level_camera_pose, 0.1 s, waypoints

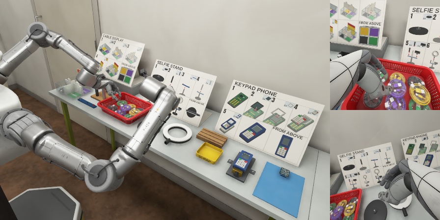R -5 467 874, -33 71 63, 88 0 47, 16, tips 16 35 134, 26 67 135, 7 67 135, -11 43 71. L -249 614 1137, 57 82 -7, -11 0 -99, 21, tips 14 -25 134, 17 -77 136, 7 -47 80, -11 -43 71. Base. Camera 705, 3 52 85, 100 -5 0
R499617469467571563588500547016t500500500i500500500m500500500r500500500 L438654534557582493489500401021t500500500i500500500m500500500r500500500 B500500500

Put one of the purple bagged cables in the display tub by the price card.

R499617469467571562588500547016i500499500 L445661532557582494489500401021m500500499 B500501500
